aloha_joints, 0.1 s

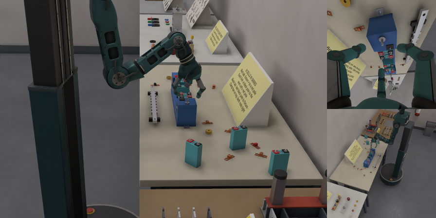R joints -27 2 123 -14 -94 -120, 384 188 162, -2 40 -92, -86 46 22, 79, tips 0 -48 153, 41 24 153, -41 24 153. Torso joints 777. Base. Camera 495 -1419 856, -12 89 -44, 99 15 3
[-0.479, 0.027, 2.141, -0.243, -1.649, -2.095, 0.54, 0.000, -0.048, 0.153, 0.041, 0.024, 0.153, -0.041, 0.024, 0.153, 0.777, 0.000, 0.000, 0.000]

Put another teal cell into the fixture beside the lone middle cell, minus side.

[-0.285, 0.000, 2.168, -0.227, -1.652, -2.149, 0.54, 0.000, -0.048, 0.153, 0.042, 0.024, 0.153, -0.041, 0.024, 0.153, 0.777, 0.000, 0.000, 0.000]
